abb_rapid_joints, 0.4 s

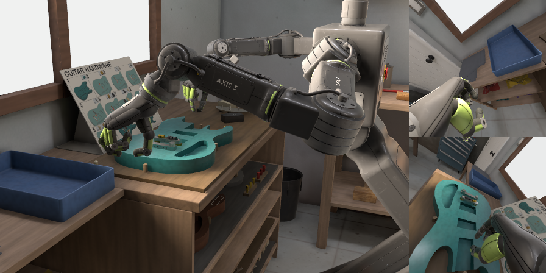R joints 84 43 -87 92 100 -52 -24, 522 -103 128, 1 4 -100, 38 92 4, 7, tips 15 31 124, 15 63 126, 6 43 74, -10 40 66, -21 39 60. L joints 129 108 -112 106 69 -74 22, 363 578 185, 0 0 -100, -92 -39 0, 11, tips 17 -28 106, 17 -65 108, 7 -44 74, -10 -40 66, -21 -39 59. Torso joints 374. Base. Camera -121 1306 496, 38 -88 -29, -92 -40 1
T_ROB_R: MoveAbsJ [83.6,43.1,-86.6,92.0,100.2,-52.4,-23.7], vmax, fine, tool0;
T_ROB_R: g_MoveTo 6.6;
T_ROB_R: Set_thumb [15.1,31.2,124.1];
T_ROB_R: Set_index [15.4,62.5,125.6];
T_ROB_R: Set_middle [6.4,43.2,74.4];
T_ROB_R: Set_ring [-9.8,40.1,66.0];
T_ROB_R: Set_little [-21.2,38.9,59.7];
T_ROB_L: MoveAbsJ [129.5,108.3,-112.4,106.4,69.1,-73.6,21.9], vmax, fine, tool0;
T_ROB_L: g_MoveTo 11.5;
T_ROB_L: Set_thumb [17.4,-28.0,106.2];
T_ROB_L: Set_index [17.3,-65.5,108.3];
T_ROB_L: Set_middle [6.6,-43.6,74.1];
T_ROB_L: Set_ring [-9.7,-39.9,66.1];
T_ROB_L: Set_little [-21.1,-39.4,59.2];
Set_torso [373.6];
Set_base [0.0,0.0,0.0];

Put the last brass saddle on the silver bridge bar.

T_ROB_R: MoveAbsJ [84.9,61.0,-88.4,98.9,99.5,-50.6,-19.4], vmax, fine, tool0;
T_ROB_R: g_MoveTo 6.8;
T_ROB_R: Set_thumb [14.9,31.3,124.1];
T_ROB_R: Set_index [15.3,62.7,124.8];
T_ROB_R: Set_middle [6.3,43.4,73.8];
T_ROB_R: Set_ring [-9.9,40.0,65.1];
T_ROB_R: Set_little [-21.0,39.0,59.2];
T_ROB_L: MoveAbsJ [129.6,108.1,-112.1,106.2,69.3,-74.1,21.8], vmax, fine, tool0;
T_ROB_L: Set_thumb [17.2,-28.0,106.2];
T_ROB_L: Set_index [17.2,-65.2,108.3];
T_ROB_L: Set_middle [6.5,-43.6,73.7];
T_ROB_L: Set_little [-21.7,-39.5,58.8];
Set_torso [370.5];
Set_base [0.1,0.0,0.0];
